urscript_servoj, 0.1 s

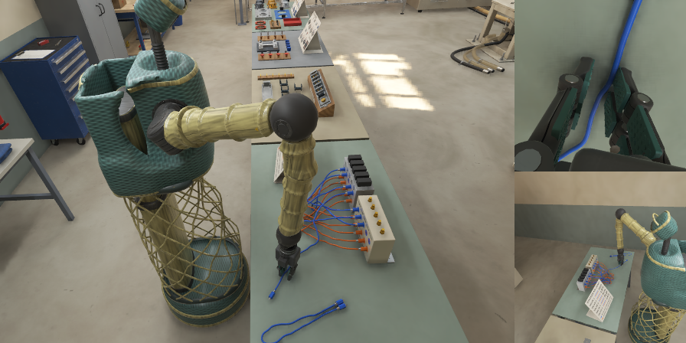R joints 123 35 -17 123 29 7 59, 440 -496 21, -1 0 -100, -81 59 1, 24. Torso joints 835. Base. Camera 307 -1196 1141, 4 76 -65, 99 -10 -5
servoj([2.1470, 0.6067, -0.2976, 2.1502, 0.5035, 0.1173, 1.0384])
rq_move(200)
set_torso([0.835])
set_base([0.000, 0.000, 0.0000])

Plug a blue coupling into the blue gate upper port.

servoj([2.1499, 0.6155, -0.3037, 2.1504, 0.4982, 0.1177, 1.0336])
rq_move(187)
set_base([0.000, 0.000, -0.0003])
